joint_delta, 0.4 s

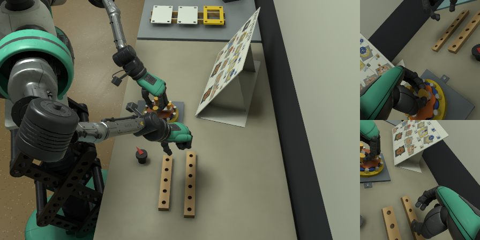R joints -3 109 -29 133 40 -21 56, 359 -299 129, 3 1 -100, 94 35 3, 30, tips 15 24 124, 23 69 125, 6 70 125, -10 40 66, -22 39 60. L joints 71 31 -103 118 27 -59 66, 356 -51 79, 3 -1 -100, -78 63 -3, 12, tips 15 -33 124, 24 -61 125, 6 -59 124, -9 -40 59, -21 -40 54. Torso joints 363. Base. Camera 141 -1041 1051, 21 67 -72, 95 -30 0

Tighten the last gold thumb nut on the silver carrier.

R505503496503498501503499t500500500i500500500m500499500r500500500l501501500 L609522419457718747177488t500499500i500500500m500500500r500500499l500500500 B500500500
